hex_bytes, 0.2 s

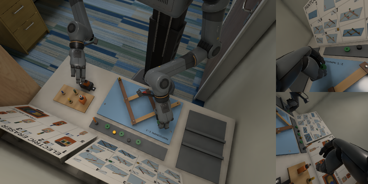R -260 707 452, -18 88 -44, 25 -39 -88, 30, tips 17 23 123, 26 70 124, 6 70 124, -13 40 67. L 123 790 266, 0 100 0, -35 0 94, 15, tips 17 -31 123, 25 -64 124, 6 -62 124, -13 -42 57. Base. Camera 1696, 2 88 47, 100 -3 0

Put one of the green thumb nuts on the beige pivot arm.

800800800800800800AE880080080080080080080080080080080080076D9A580C7F77F551FFD4800800800800800800800800800800800800800800800
